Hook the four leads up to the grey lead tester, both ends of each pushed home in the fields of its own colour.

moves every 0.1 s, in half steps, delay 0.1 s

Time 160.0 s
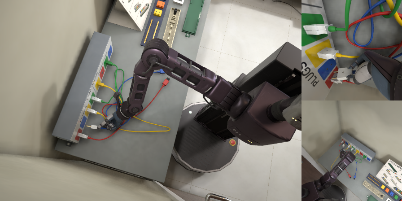C574 R462763291414500449500600500005t507527604i514552607m506537555r492535548l482535544e519683341

R498498499490510486500e499488490
R496498501484516477500l501499501e501482487
R496496501481518474500m500500501
R494496502481516474500
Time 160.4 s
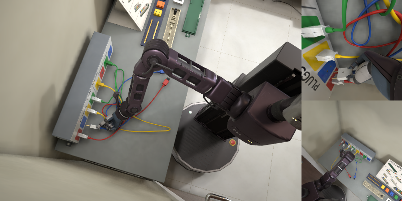C574 R461764292411506455511599492005t507527604i513552607m506537555r492535548l482534545e519680339

R494496502481516476500
R496498501484514479500
hold
hold
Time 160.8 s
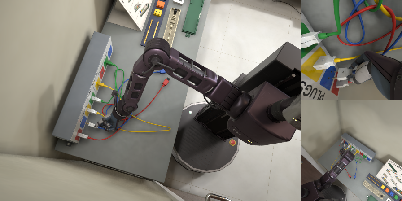C574 R460763293408516463525595479005t507527604i513552607m506537556r492535548l482534545e520678339

hold
R494498502496498501500
R489498505494496502500
R487500506
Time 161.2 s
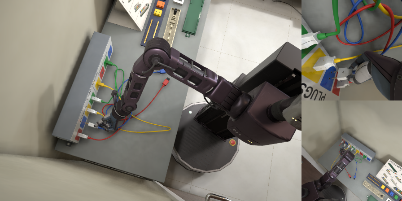C574 R459763293409515462525594477005t507527604i513552607m506537556r492535548l482534545e520680341

R491500504
R490498501
R490498501
hold
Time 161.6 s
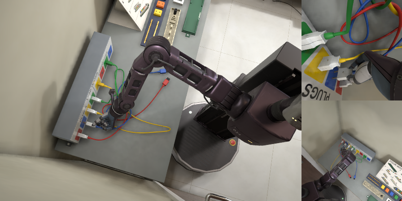C574 R457763293409514461525594477005t507527604i513552607m506537556r492535548l482534545e520681342

Rt506508498i502486496
Rt506510498i502485496m500500499l500501499
Rt507511498i503484495m500500498r499501500
Rt507512497i503482494r499501499
R492498502t507511498i502483495r499500500
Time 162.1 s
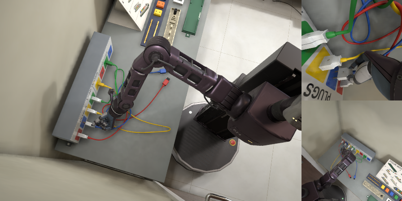C574 R456763293409514461525594476004t507528604i514552607m506537555r492535548l482535544e520682342

R485498506t506508499i500488497m500500503r500499502l501499502
R477498508500500500500t506504500i500494498m499499506r500498506l500499503
R473498507t506503500i500495498m499500505r500499504l500499505
R475498507t507503500r500500504
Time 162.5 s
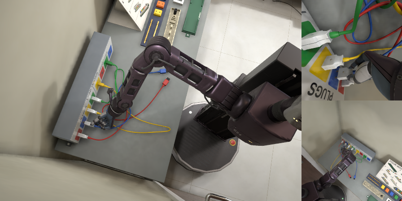C574 R454763294409515461525594476004t506528604i513554607m505536558r492534551l482534546e520683343

R475498507t510503500i501492497m500500502r500500503l500499502
R474500505t511503501i501489497m500500502r500500504l500500501
R472500505t513502501i502487497r500500504
R472500505t510507499i503484496r500500501
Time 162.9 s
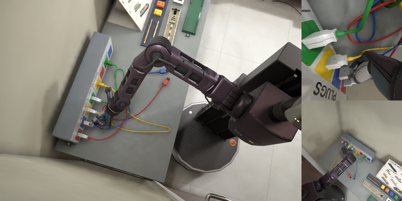C574 R453763295409515460526594476004t505530603i512556607m505537561r492534555l482533549e520684344

Rt510514496i504477493m500500498r500500498l501500498
Rt509511497i503479494m500500497
Rt509508499i502481495
Rt510509498i503481494m500500497r500500497l500500498
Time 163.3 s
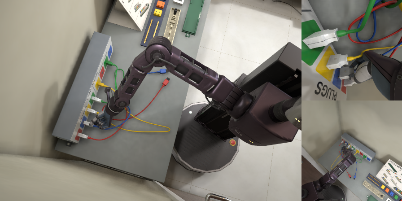C574 R453763295409515460526594476002t503532603i512556607m505537560r492534555l482533548e520684344

Rt510510498i503479494l500500498
R472500505t510512497i504478493m500500497
R470500506t510513496i504477492r499500498l500500498
R467500507t511514496i504476492m500500498r499500498
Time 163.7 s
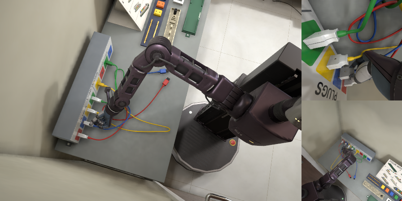C574 R453763295410515460526593476002t503532603i512557607m505537557r492534552l482533546e520684344

R465500507i504475492m500500498r499500498l500501498
Rt512515495i505473490m500500498r500500498
Rt512516495i505472490m500500498r500501498
Rt512515495i505473490m500501498r500501498l500501499
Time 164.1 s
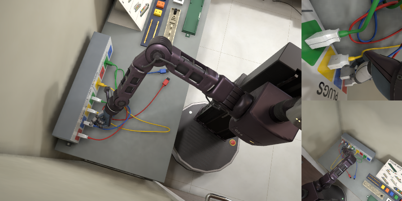C574 R453763295410516460527593476002t502533602i512557607m505537554r492534549l482534544e520685345

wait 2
R478502502t512517494i505470489r500501499
R489502499t513521492i507466486
R499502496t513522491i507465485r500501499
R505502495
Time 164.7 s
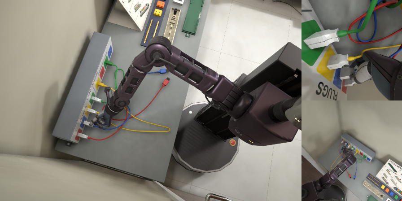C574 R453763295409515460526594476002t503532602i512556607m505538553r492536548l482535543e520684344

Rt511522491i506469486
R501500498t511520492i506471488
Rt510518494i504474490
Rt510516495i504476491
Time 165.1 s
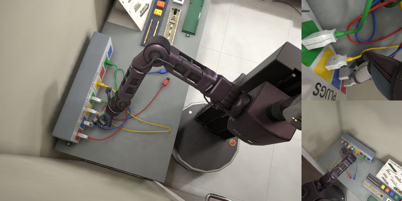C574 R454763295409515461525594476003t504531603i512554607m505538552r492536547l482535543e520683344

Rt509515496i503477492
Rt508514496i501479493
Rt508513496i502481493
Rt509511497i503483495
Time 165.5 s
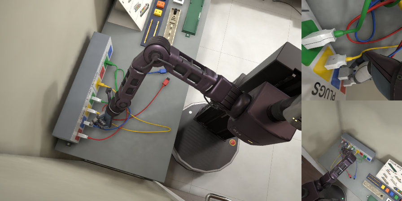C574 R454763295409514461525594476004t505529604i513554607m505538552r492536547l482535543e520683343

R501500498t508509498i502486496
Rm500500501
R500500500r500500501
hold
R501500498
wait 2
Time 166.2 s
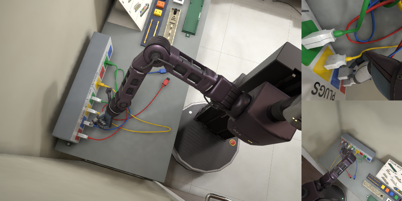C574 R454763294409514461525594476004t506529604i514554607m505538553r492535547l482535543e520682343

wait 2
Rt507507499i501488496m500500501r500500501l500500501
Rt507499500i500496498m500498503r500499503l500500502
Rt506490501i499505499m500499507r500499506l501498505
Rt506488501i499508499m500499504r500500505l501498506
Rt506487500i499508498r500500505
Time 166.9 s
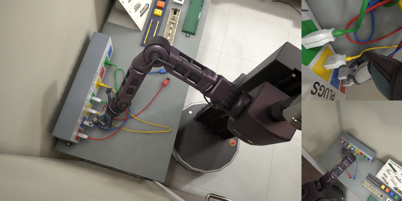C574 R454763294409514461525594476013t510522605i513558606m505537559r492534552l482533548e520682343

R502500499i499507499m500500502r500500505l500499502
Rt501497500i499505499m500500504r499500505l500500501
Rt500501500
R507502496503496505500r499501504
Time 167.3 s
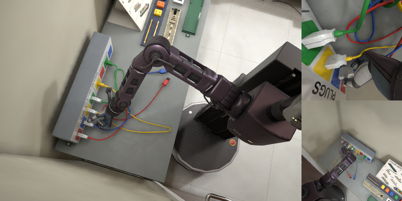C574 R454763295409515461525594476024t513515605i512565605m505536562r491533555l482533550e521682343

R519502493512492515500
R525502491518488522500i500499500
R525500491521486525500r500501501
R517490493518488522500i500498500
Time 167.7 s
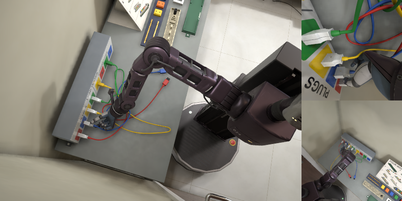C574 R457763293411508456515598488022t513516604i512565605m505537563r491534558l482533550e520680340

R507476496513490519500r501501500
R496470499507494513500i501498501r501500499
R483478507r501500499
R476486511502500501500r500500498
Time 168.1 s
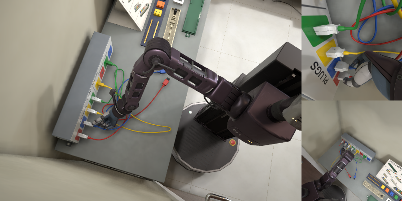C574 R458758293413503452507600495022t513516604i512565605m505537563r492534558l482533550e520677339

R472490512r500500498
R468488511i502493500
R464490514499502504500i503490500
R460490515i504487500
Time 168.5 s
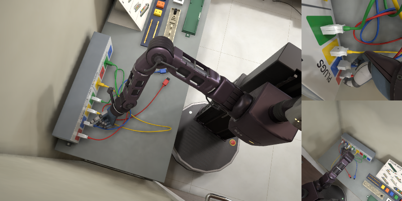C574 R456757294413505450509599495026t513516604i510573605m505537563r492534556l482533550e521677341

R460490513i504483499
R460492513i505480499
Ri505477498
Ri506476498
